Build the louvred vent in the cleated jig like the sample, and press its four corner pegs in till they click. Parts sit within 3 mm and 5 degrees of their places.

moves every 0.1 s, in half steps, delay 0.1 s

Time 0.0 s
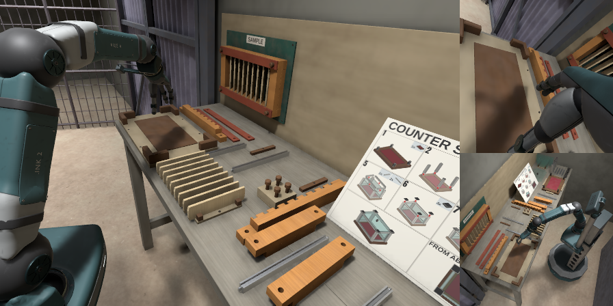C529 R442582475501600500521500598096t515488623i521606624m504606625e419524360

hold
R500498500
R500494500e500494500
R500486500e500486500
R500480500e500478500
R500474500e500472500
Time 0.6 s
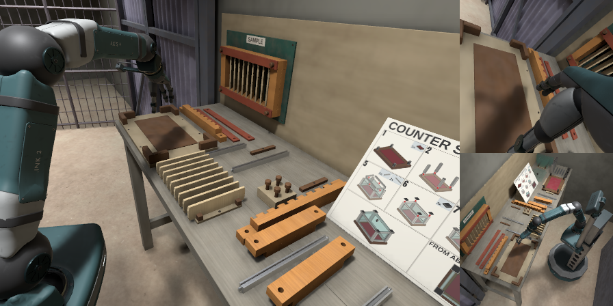C529 R442581475501600500521500598096t515488623i521606624m504606625e419522360

R500468500e500466500
R499460497e500460500
R499454497e501458498
R500450500e500458500
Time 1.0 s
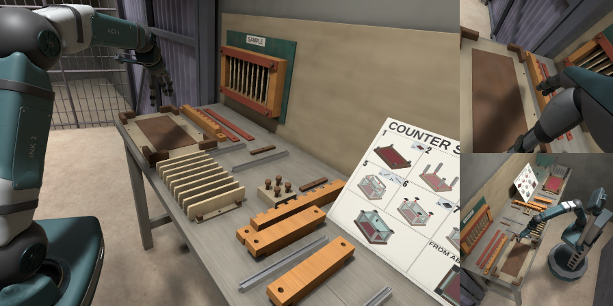C529 R442574475501600500521500598096t515488623i521606624m504606625e419515360

R500450500e500458500
R500452500e500458500
R500456500e500458500
R500458500e500458500
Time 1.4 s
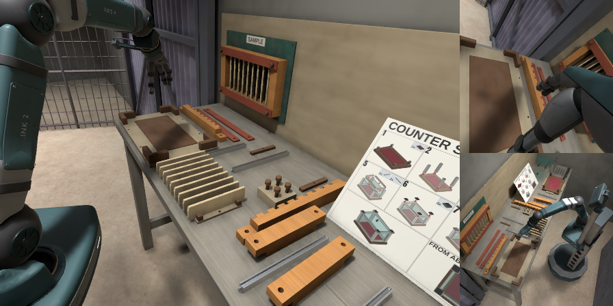C529 R442563475500600500521500598096t515488623i521606624m504606625e419507360

R500458500e500458500
R500460500e500458500
R500458500e500458500
R500456500e500458500
